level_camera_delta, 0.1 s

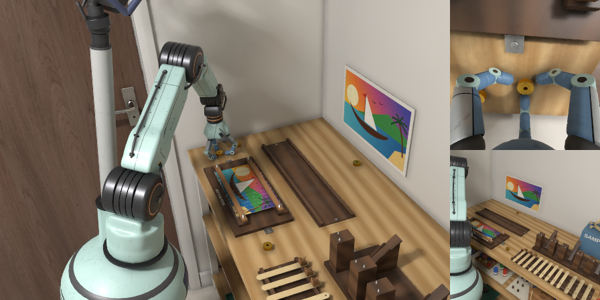R -111 911 1399, 1 100 0, -99 0 16, 41, tips 0 -29 132, 25 14 133, -25 14 133. Base. Camera 1691, -5 54 84, 100 10 0

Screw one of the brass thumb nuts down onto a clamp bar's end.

R500500500500500500498t500503500i498499500m502498500 B500500500
